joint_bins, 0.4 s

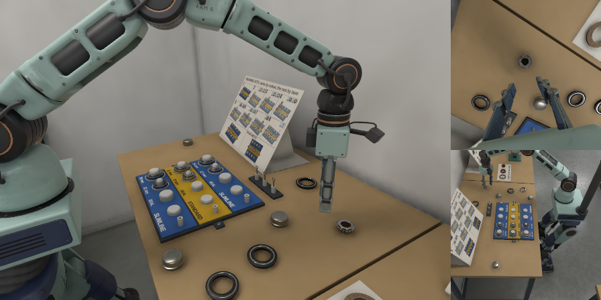R joints 15 53 -9 68 8 59 21, 619 -213 67, 0 -1 -100, -71 -70 0, 55. Torso joints 392. Base. Camera 188 -591 435, 39 83 -40, 89 -45 -6

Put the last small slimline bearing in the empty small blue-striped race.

140 163 129 75 129 149 122 102 128 128 128 128
